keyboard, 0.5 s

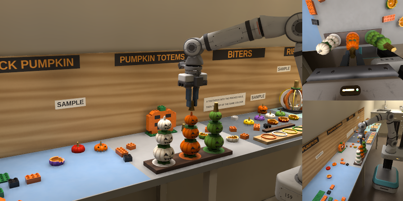R 164 294 1253, 0 100 0, 85 0 52, 19. Base. Camera 1334, 0 22 98, 100 -1 0

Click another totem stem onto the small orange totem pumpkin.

> f17 x10
